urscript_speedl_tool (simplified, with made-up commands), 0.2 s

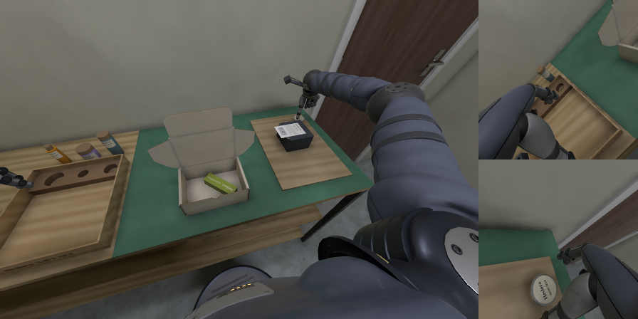R 317 458 716, -1 100 0, 50 0 86, 96, tips 15 -11 123, 24 104 125, 6 105 126, -10 40 66, -21 39 60. L -453 287 120, 0 100 0, 3 0 -100, 96, tips 15 12 123, 23 -106 124, 6 -106 125, -10 -40 66, -21 -40 59. Base. Camera 530, 0 76 65, 100 0 0

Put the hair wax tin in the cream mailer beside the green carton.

right: speedl(in_tool([-0.002, -0.003, 0.071, 0.00, 0.00, 0.00]), a=5)
right: rq_move(50)
right: set_thumb([0.000, 0.079, 0.004])
right: set_index([0.000, -0.061, 0.004])
right: set_middle([0.000, -0.055, 0.000])
right: set_ring([0.000, 0.000, 0.000])
right: set_little([0.000, 0.000, 0.000])
left: speedl(in_tool([0.000, 0.000, 0.000, 0.00, 0.00, 0.00]), a=5)
left: rq_move(0)
left: set_thumb([0.000, 0.000, 0.000])
left: set_index([0.000, 0.000, 0.000])
left: set_middle([0.000, 0.000, 0.000])
left: set_ring([0.000, 0.000, 0.000])
left: set_little([0.000, 0.000, 0.000])
set_base([0.000, 0.000, 0.00])
